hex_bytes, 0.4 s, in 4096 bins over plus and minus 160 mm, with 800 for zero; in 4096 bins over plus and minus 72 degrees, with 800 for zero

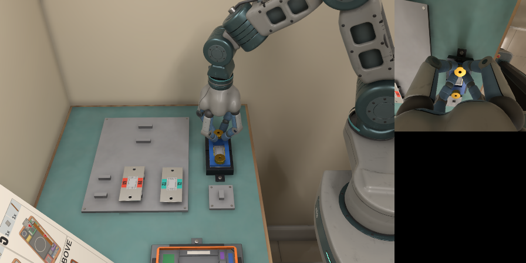R 52 708 765, 0 100 0, 81 0 -59, 21, tips 0 -21 156, 20 0 156, 0 20 156, -20 0 156. Base. Camera 761, 0 68 74, 100 1 0

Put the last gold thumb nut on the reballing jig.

8008018048007FEBC9F6B8008117F97E38008048007D67E38278007FA800800800
